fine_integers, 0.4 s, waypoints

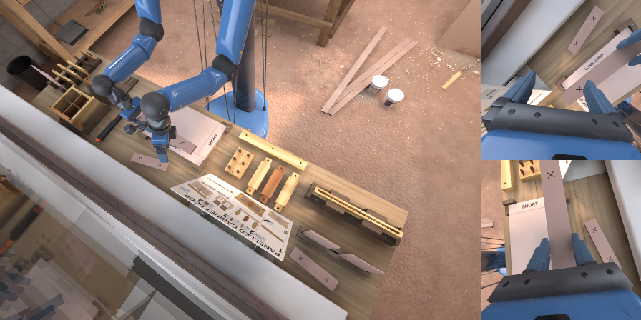R 549 -13 946, 0 62 -79, 100 0 0, 44. L 614 155 1033, 24 -14 -96, -78 -61 -11, 94. Base. Camera 712 602 1739, -26 -24 -93, -53 85 -7
54876,-1269,94643,-18418,-18375,-6330,4410,61384,15474,103268,27700,-13804,4392,9400,0,0,0

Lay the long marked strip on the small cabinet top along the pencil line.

53751,-816,87119,-18302,-18413,-6315,3412,61350,15298,103320,27713,-13819,4392,9400,5,-53,-5
